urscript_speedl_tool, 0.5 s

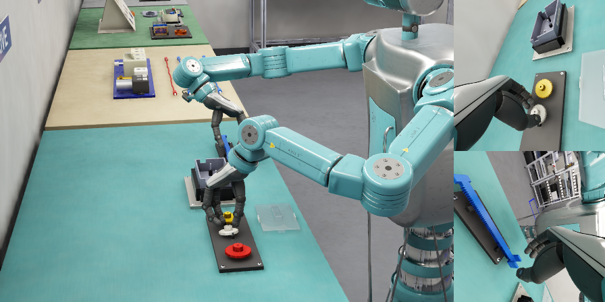R 1 672 1929, 6 88 -47, 99 0 13, 34, tips 15 22 125, 21 71 126, 4 72 125. L -7 696 1489, 7 98 -17, 84 -15 -52, 23, tips 15 -28 124, 21 -66 125, 4 -66 126. Base. Camera 738, 0 34 94, 100 1 0

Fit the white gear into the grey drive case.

speedl(in_tool([0.000, 0.000, 0.000, 0.00, 0.00, 0.00]), a=5) # right
rq_move(164) # right
set_thumb([0.000, 0.000, 0.000]) # right
set_index([0.000, 0.000, 0.000]) # right
set_middle([0.000, 0.000, 0.000]) # right
speedl(in_tool([0.000, 0.001, 0.016, 0.00, 0.00, 0.00]), a=5) # left
rq_move(243) # left
set_thumb([0.000, -0.011, 0.000]) # left
set_index([0.000, 0.014, 0.000]) # left
set_middle([0.000, 0.017, 0.000]) # left
set_base([0.000, 0.000, 0.000])
